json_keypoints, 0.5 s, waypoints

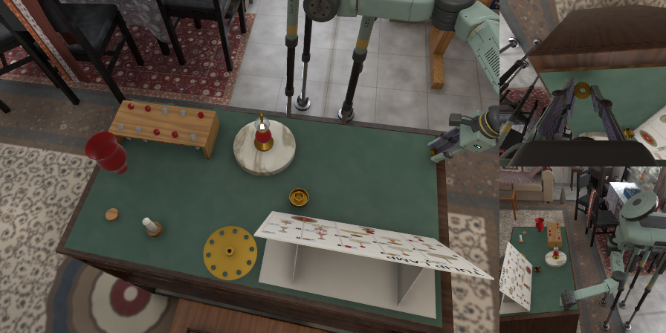R 578 438 61, 4 -39 -92, 100 10 0, 28. Base. Camera 1199 203 920, -41 -25 -88, -37 93 -9
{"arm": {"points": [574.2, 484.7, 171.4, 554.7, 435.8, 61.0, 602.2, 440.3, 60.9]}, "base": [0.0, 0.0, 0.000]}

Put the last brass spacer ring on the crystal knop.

{"arm": {"points": [608.9, 357.7, 228.9, 584.3, 333.4, 112.4, 621.5, 325.9, 112.3]}}
